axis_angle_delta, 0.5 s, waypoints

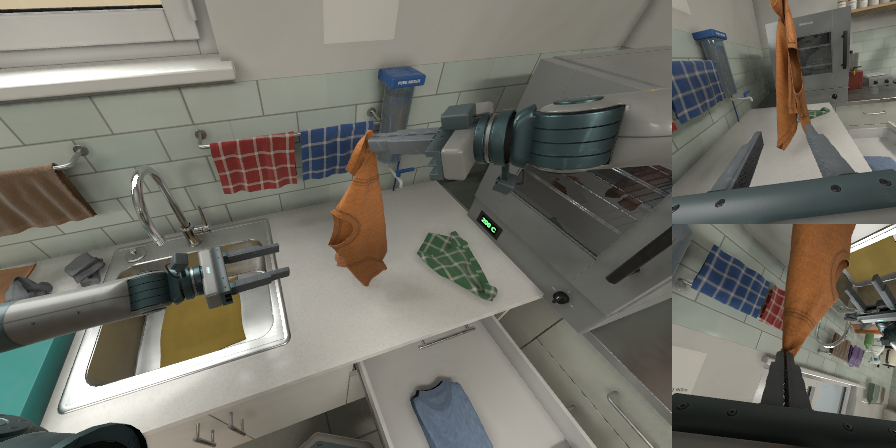R 571 -3 1402, 48 81 -34, -88 45 -17, 3. L 493 201 1124, 56 -81 -18, -82 -57 0, 68. Base. Head 8 45. Camera 135 12 1629, 70 10 -71, 14 -99 0

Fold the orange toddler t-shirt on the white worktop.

right position: 0.0 0.0 0.0; gripper: 0.5
left position: 1.6 -7.3 -1.4; rotation: 0.26 0.11 -0.96 4.9; gripper: 4.1
base: 0.0 0.0 0.0
